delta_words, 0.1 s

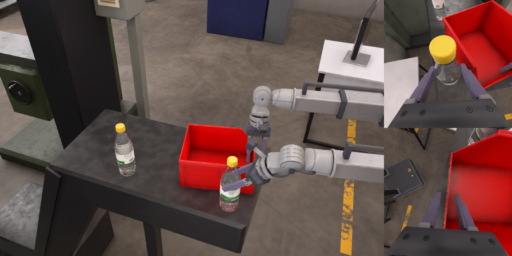R 226 869 900, -4 96 -29, -99 0 14, 35. L 122 812 745, -61 72 33, 48 0 88, 64. Camera 936, 0 63 78, 100 0 0

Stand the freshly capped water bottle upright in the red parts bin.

R down 7 tipaway 8 cw 1 tipright 1 L right 0 tipaway 0 close 10
